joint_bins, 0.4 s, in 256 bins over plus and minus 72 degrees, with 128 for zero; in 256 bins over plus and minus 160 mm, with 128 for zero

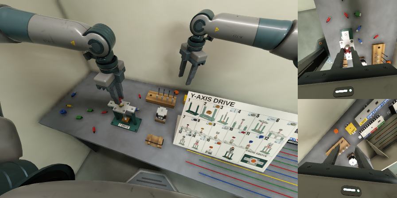R joints 100 27 -93 95 -81 91 -53, 625 -108 1007, 0 0 -100, -87 -50 0, 61. L joints 113 46 -104 134 -77 81 -15, 436 198 1002, 0 0 -100, 99 -16 0, 26. Torso joints 676. Base. Head 9 50. Camera 132 12 1397, 63 10 -77, 15 -99 0

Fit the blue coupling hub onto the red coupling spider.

128 128 128 128 128 128 128 121 129 128 129 128 130 129 127 72 128 128 128 128 128 128
